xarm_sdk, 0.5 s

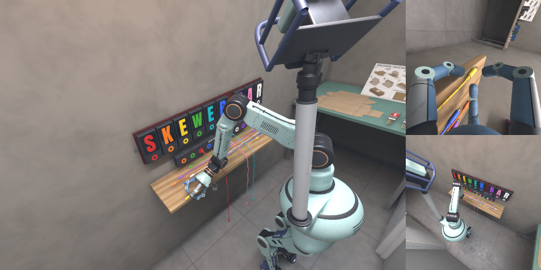R 370 418 817, 2 88 -48, 36 44 82, 35, tips 0 -25 132, 22 13 133, -22 13 132. Base. Camera -243 711 1661, 68 -47 -56, -62 -78 -10
arm.set_servo_cartesian([370.5, 417.9, 816.8, 120.4, -17.8, 168.5])
arm.set_gripper_position(209)
arm.move_thumb(0.0, -25.4, 132.4)
arm.move_index(22.0, 12.8, 132.7)
arm.move_middle(-22.1, 12.9, 132.1)
base.move(0.0, 0.0, 0.0)

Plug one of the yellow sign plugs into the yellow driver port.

arm.set_servo_cartesian([370.4, 434.8, 800.8, 120.0, -17.5, 167.1])
arm.set_gripper_position(211)
arm.move_thumb(0.0, -25.8, 131.9)
arm.move_index(22.0, 12.9, 132.8)
arm.move_middle(-22.8, 12.9, 131.9)
base.move(0.1, 0.0, 0.0)
